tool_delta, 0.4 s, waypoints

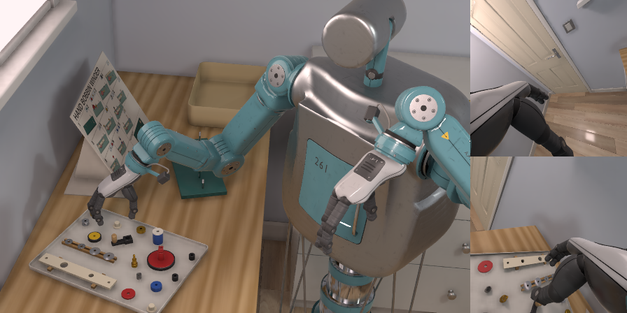R -239 1029 1275, 0 100 -1, -96 0 -28, 60, tips 15 10 125, 24 85 126, 6 85 125. L 215 684 839, 0 100 0, 76 0 65, 96, tips 15 12 123, 21 -106 124, 4 -106 125. Base. Camera 1188, 3 55 83, 100 -5 0

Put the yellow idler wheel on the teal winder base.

R452519523500500513488t500510500i500493500m500492500
